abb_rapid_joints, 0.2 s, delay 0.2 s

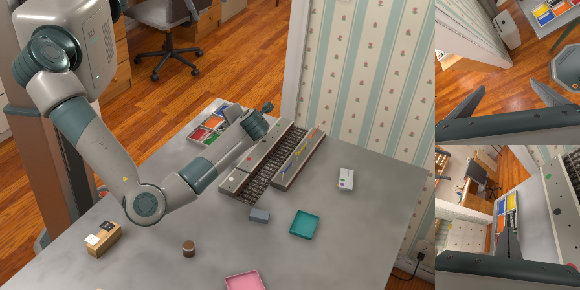R joints 45 27 -44 99 -80 87 11, 508 -6 54, -35 72 -59, 56 -35 -75, 2. L joints 89 104 -63 141 -84 89 -4, 361 486 236, 38 1 -92, -62 -74 -27, 128. Torso joints 662. Base. Camera 670 -1129 900, -13 77 -63, 99 17 0
T_ROB_R: MoveAbsJ [45.3,26.9,-44.2,99.4,-80.0,87.2,10.8], vmax, fine, tool0;
T_ROB_R: g_MoveTo 1.9;
T_ROB_L: MoveAbsJ [89.0,104.1,-63.0,140.9,-84.0,88.9,-4.2], vmax, fine, tool0;
T_ROB_L: g_MoveTo 128.0;
Set_torso [661.9];
Set_base [0.0,0.0,0.0];

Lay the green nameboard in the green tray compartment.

T_ROB_R: MoveAbsJ [44.2,26.9,-44.7,98.5,-80.8,86.6,9.0], vmax, fine, tool0;
T_ROB_R: g_MoveTo 2.7;
Set_base [-0.1,-0.2,0.0];
